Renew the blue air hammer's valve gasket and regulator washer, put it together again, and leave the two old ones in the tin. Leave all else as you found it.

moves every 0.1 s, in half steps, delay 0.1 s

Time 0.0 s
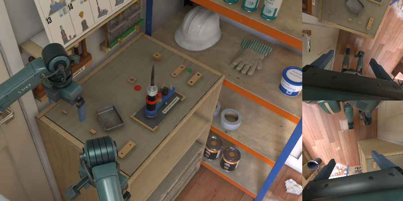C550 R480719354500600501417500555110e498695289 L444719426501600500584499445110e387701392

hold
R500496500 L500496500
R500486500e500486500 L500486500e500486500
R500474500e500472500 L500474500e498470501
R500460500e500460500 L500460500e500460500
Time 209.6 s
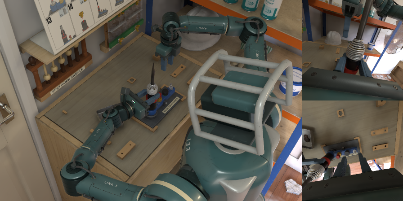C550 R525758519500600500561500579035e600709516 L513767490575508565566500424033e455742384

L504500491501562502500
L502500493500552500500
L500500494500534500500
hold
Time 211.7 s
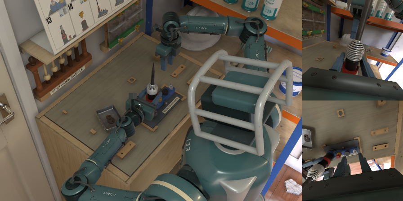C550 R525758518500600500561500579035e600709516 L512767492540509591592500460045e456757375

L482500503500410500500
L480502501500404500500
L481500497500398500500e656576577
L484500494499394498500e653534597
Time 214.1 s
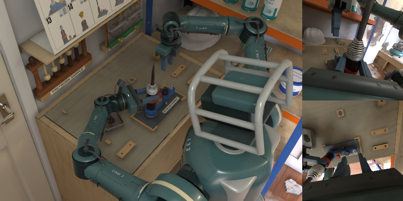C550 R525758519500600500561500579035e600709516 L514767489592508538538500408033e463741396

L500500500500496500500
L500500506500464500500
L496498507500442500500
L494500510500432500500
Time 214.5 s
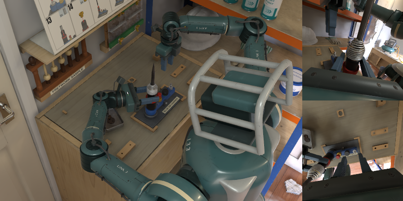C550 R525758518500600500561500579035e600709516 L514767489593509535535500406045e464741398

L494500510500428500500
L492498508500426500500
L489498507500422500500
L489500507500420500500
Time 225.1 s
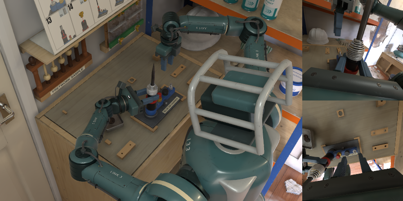C550 R525758519500600500561500579035e600709516 L513767489590508543543500410033e461740394

L503500495500530500500
L504500499500512500500
hold
L502500499
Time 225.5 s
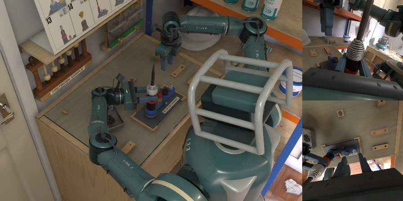C550 R525758519500600500561500579035e600709516 L514767488598509520520500402033e472741406

hold
hold
Le500512500
Le501520496
L502500501500490500512
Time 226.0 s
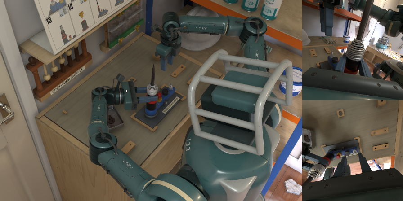C550 R525758519500600500561500579035e600709516 L514767488598509520520500402033e472742406

L502500506500472500500
L500500508500454500500
L494500510500438500500
L492500508500430500500
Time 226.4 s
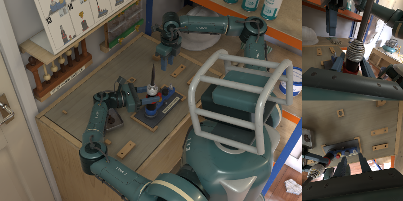C550 R525758519500600500561500579035e600708516 L514767489593509537537500407045e464743396

L492500508500428500500
L492500508500424500500
L490500509500422500500
L487500507500420500500
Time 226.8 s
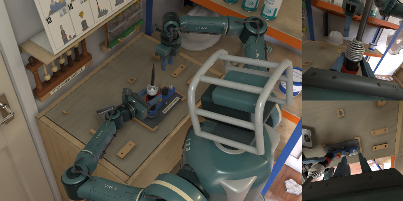C550 R525758518500600500561500579035e600708516 L513767491563509577578500437045e455749379

L487500505500418500500
L486500504500416500500e590634505
L482500503500410500500
L479502499500404500500
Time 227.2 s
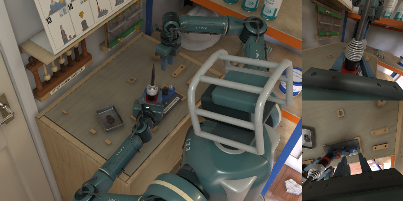C550 R525758518500600500561500579035e600708516 L511768492518509598598500482045e465771375

L481500497500398500500e659572579
L486502493500394500500e656528598
L494500491500408500500e626496593
L497498490502432499480e593482571
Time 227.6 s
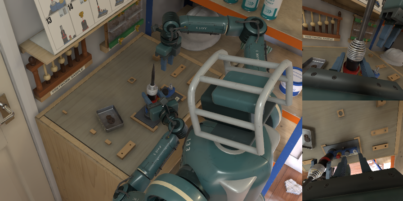C550 R525758518500600500561500579035e600708516 L507768491444509582583500556045e495787389

L499498496500474500500
L503498503500516500500
L504500509501556502500
L509500510502580501500e383502423
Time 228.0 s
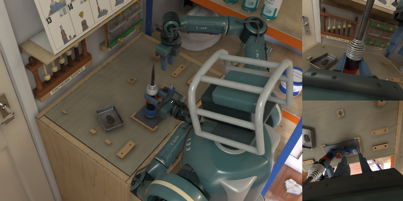C550 R525758519500600500561500579035e600708516 L506768490424509565565500576034e504785396

L511500512502590499500e361478418
L515500509500592500500e360450423
L516500506500592500500e369426435
L517500504500590500500e382402452
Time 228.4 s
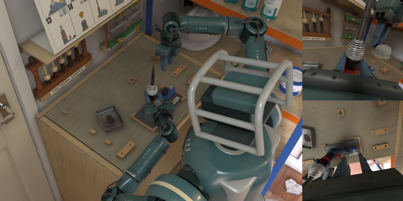C550 R525758518500600500561500579035e600709516 L508768491470509595595500530034e478782380

L518500499500586500500e401384478
L517500495500582500500
L515500494500580500500
L513500495500580500500e479392553
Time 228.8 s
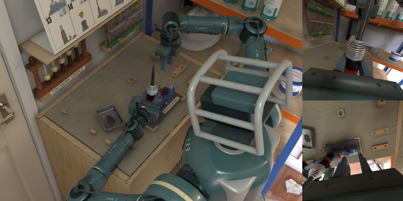C550 R525758518500600500561500579035e600708516 L511768492538508592592500462033e457759374

L513500493500578500500e508426570
L510500491498572501500
L508500492500568500500
L506500490500564500500
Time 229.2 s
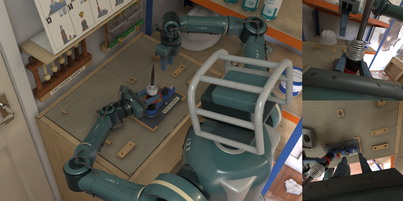C550 R525758519500600500561500579035e600708516 L513768490578508563563500422033e457742387

L504500493500556500500
L502500493500540500500
L501500498500518500500
Le510512508
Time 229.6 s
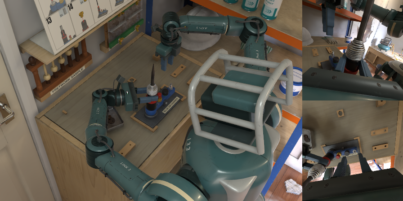C550 R525758519500600500561500579035e600708516 L514767488597509524524500403033e471742405

L500500500500496500512e493518487
L499500504500480500500e461514454
L498500507500460500500
L496500507500444500500
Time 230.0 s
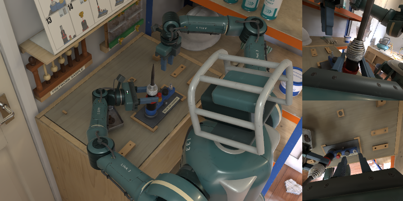C550 R525758519500600500561500579035e600708516 L514768488597509522522500402043e469744402

L494498510500434500500
L494498510500428500500
L492500508500426500500
L492500508500422500500
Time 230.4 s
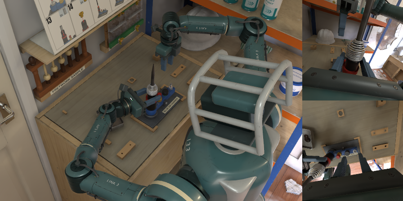C550 R525758518500600500561500579035e600709516 L513767490576509564564500424045e456747383

L489500507500420500500
L489500505500420500500
L485500506500418500500e570620498
L485500504500412500500e607632522
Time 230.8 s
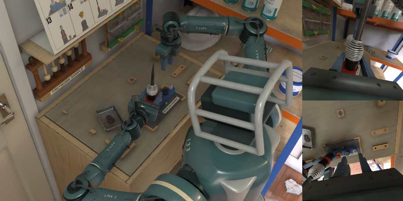C550 R525758518500600500561500579035e600709516 L512768491537509592593500463045e458761374

L482502501500406500500e634616546
L481502497500400500500e649586571
L482502494500396500500e660552591
L490500492500402500500e650518593
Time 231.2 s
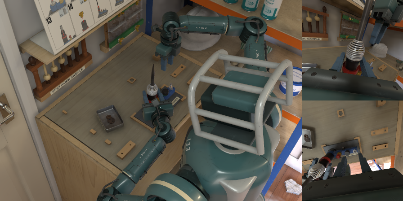C550 R525758518500600500561500579035e600708516 L508768492476509597597500524045e483784382

L496498491500420500500e620492578
L500498494500456500480
L502500499500500500500
L502500506500540500500
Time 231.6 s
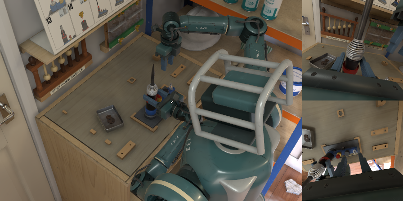C550 R526758519500600500561500579035e600708516 L507768490423509563564500577042e506785397

L507500511500572500500e396508432
L509500512502588501500e367488419
L513500511502592501500e359462419
L516500506500592500500e365436428
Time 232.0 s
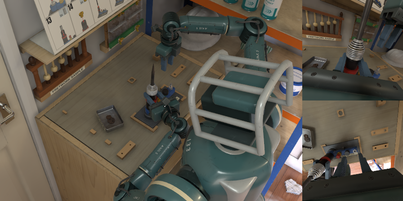C550 R525758518500600500561500579035e600709516 L508768491456509589590500544034e488786385

L517502504500590500500e376412443
L518502499500588500500
L518502497500584500500
L515502496498582501500
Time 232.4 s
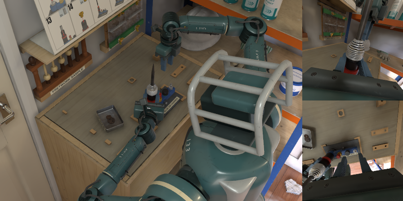C550 R525758518500600500561500579035e600709516 L510768492518508598598500482033e463769374

L515502494498580501500
L513502493498578501500e496410563
L511502493498576501500
L508502492498572501500
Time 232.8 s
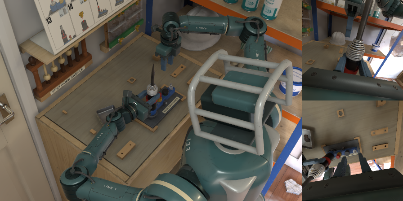C550 R525758519500600500561500579035e600708516 L512768490569508572572500431033e455746381

L506502492500566500500
L504502493500556500500
L502500493500546500500
L503500495500528500500
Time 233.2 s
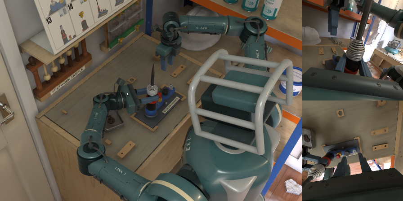C550 R526758519500600500561500579035e600708516 L514768489595509531532500405033e466742399

hold
hold
hold
hold
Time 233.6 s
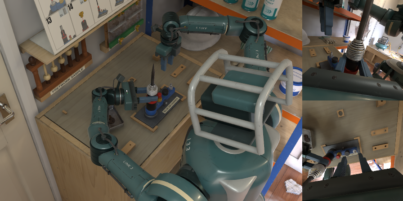C550 R525758519500600500561500579035e600708516 L514768488598509520520500402033e472742406

hold
Le499488502
L500500500500500500512
L501502502500486500500e472478478
L500502506500466500500
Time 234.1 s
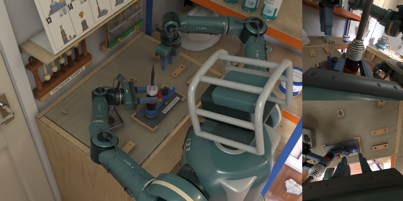C550 R525758519500600500561500579035e600709516 L514768488598509520520500402042e472741407

L496500507500448500500
L494498510500438500500
L494498510500432500500
L494500508500426500500
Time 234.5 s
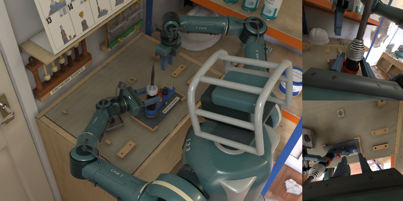C550 R525758518500600500561500579035e600709516 L513768490583508555555500416045e459738392

L492500508500422500500
L491500506500422500500
L489502507499422502500e555660450
L485502506498418501500e597668475
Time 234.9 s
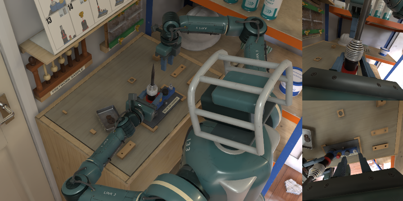C550 R525758518500600500561500579035e600709516 L512768491543508590590500457045e456754376

L483500505500412500500e634658500
L480500501500404500500e671638528
L479500499500396500500e690602556
L481500497499390498500e675548585
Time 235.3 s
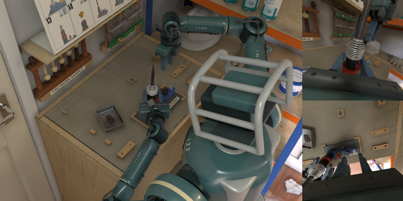C550 R525758518500600500561500579035e600708516 L509769492490509599600501510045e481786375

L488498493501396498500e625492606
L497494490502416501500e572458601
L500494492502448501480e529456573
L501496498502492501500e487482520
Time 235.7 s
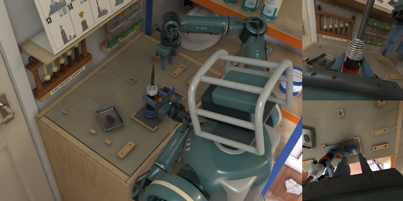C550 R525758519500600500561500579035e600708516 L506768490425509566566500575045e507788393

L503500505500532500500
L506502509500566500500
L509502512500584500500e374494419
L513500509500592500500e357466419
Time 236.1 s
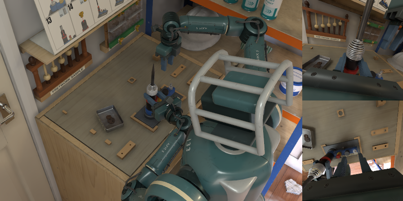C550 R525758518500600500561500579035e600709516 L507768491439509579579500561034e498787390

L517500508500594500500e359440427
L518502506500592500500e371416441
L519502501500588500500e385394464
L518502497500584500500e406378489
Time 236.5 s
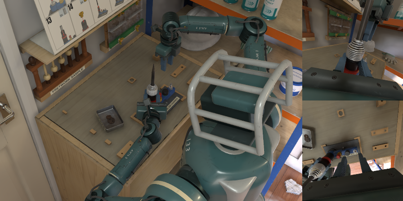C550 R525758518500600500561500579035e600708516 L510768492500509600600500499033e470776375

L517502495500582500500
L515502494500580500500
L513502493500578500500e491404560
L510502491498576501500e517438574
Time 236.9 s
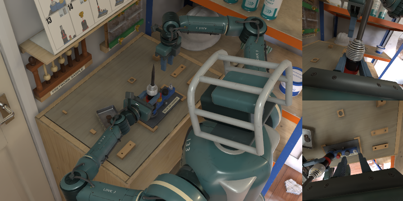C550 R525758518500600500561500579035e600709516 L512768491556508582583500444033e455750377

L508502492498572501500e537464586
L506502490500568500500
L504502491500560500500
L502502493500550500500
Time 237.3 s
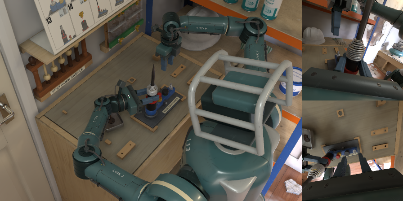C550 R526758519500600500561500579035e600709516 L514768489590508543543500410033e461741394

L501500496500530500500
L501500498500512500500e528516520
hold
L499500502500490500512
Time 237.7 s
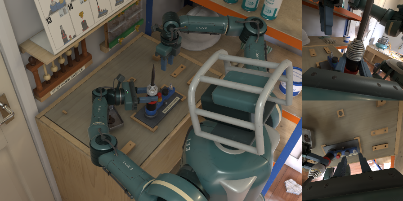C550 R525758519500600500561500579035e600709516 L514768488598509520520500402033e472743406

L499502504500470500500e445512440
L498500507500452500500
L496498507502440499500
L494498510502432499500
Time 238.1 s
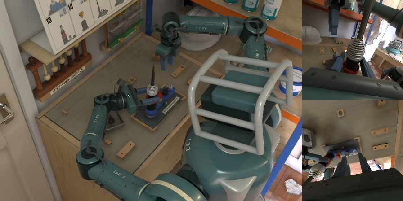C550 R525758518500600500561500579035e600708516 L514768489590509542542500409045e464745396

L494500508500428500500
L492500508499424498500
L490498509500422500500
L489500507500420500500
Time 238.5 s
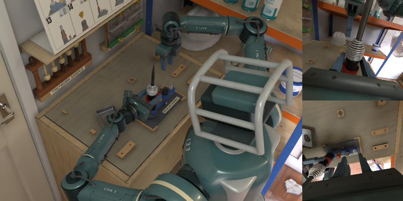C550 R525758518500600500561500579035e600708516 L512768491557508582582500443045e455751378

L489500505500418500500e550604487
L486500504500416500500e588630506
L482500503500410500500
L480502501500404500500
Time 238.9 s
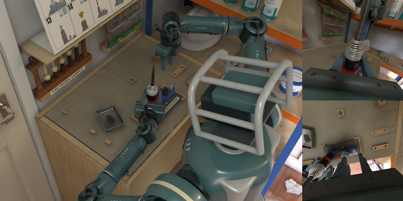C550 R525758518500600500561500579035e600708516 L510768492503509600600500497045e465771375

L481502497499398498500e655572580
L484502494499394498500e652530599
L491498490500408500500e626496593
L497496490501432502480e595482570
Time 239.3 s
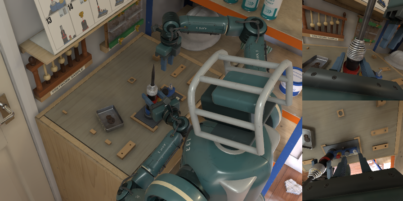C550 R525758518500600500561500579035e600709516 L506769491437509577578500563045e494787389

L499498496501474502500e536490528
L503500503500516500500
L504500507500554500500
L509500510500580500500e383500425
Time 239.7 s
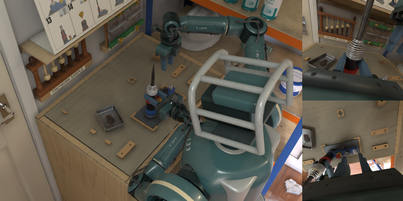C550 R525758518500600500561500579035e600708516 L507768490430509571571500570034e503785396

L511500512500590500500e360478416
L515500509502592499500e360450423
L516500506502592499500e371426434
L517500504500590500500e384402452
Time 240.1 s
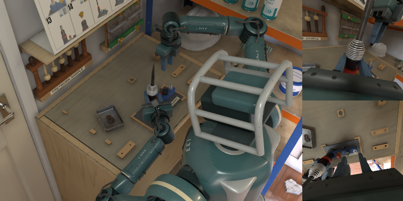C550 R525758518500600500561500579035e600709516 L509768491486509599599500514034e478781380

L519500501500586500500e405388477
L518500497500582500500
L515500496500580500500
L514500492500578500500
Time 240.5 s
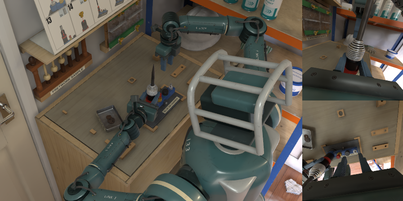C550 R525758518500600500561500579035e600709516 L511768491545509589589500455033e457759374

L513500493500578500500e509434568
L510500491500574500500e529460581
L508502492500570500500e550482588
L506500490500562500500e562492595
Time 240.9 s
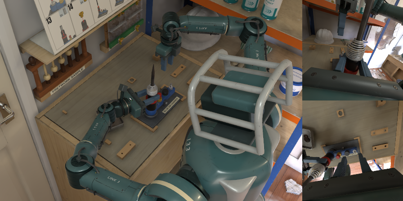C550 R525758519500600500561500579035e600709516 L513768490582508557557500418033e457743387

L504500493500554500500
L502500493500540500500
hold
hold
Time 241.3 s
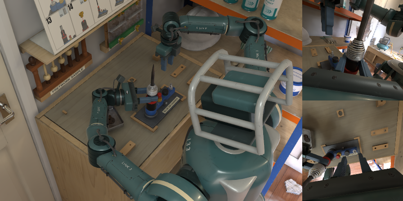C550 R525758519500600500561500579035e600709516 L514768488598509520520500402033e471742405

hold
L499500502500482500512
L497500505500462500500
L496500507500444500500
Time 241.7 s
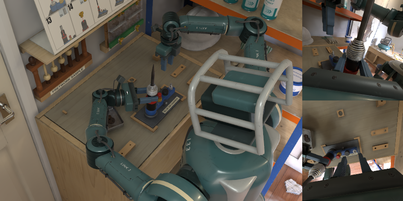C550 R525758519500600500561500579035e600708516 L514768488597509524524500403036e470742403

L494500510500434500500
L494500510500430500500
L494500508500426500500
L492500508500422500500
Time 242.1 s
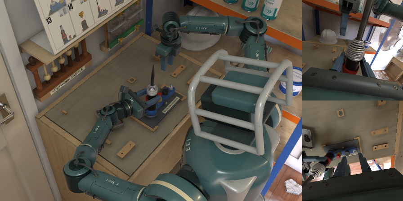C550 R525758518500600500561500579035e600709516 L513768490573509568568500427045e456744385

L489500507500420500500
L489500507500420500500
L485500506500418500500
L485500504500414500500e606626518
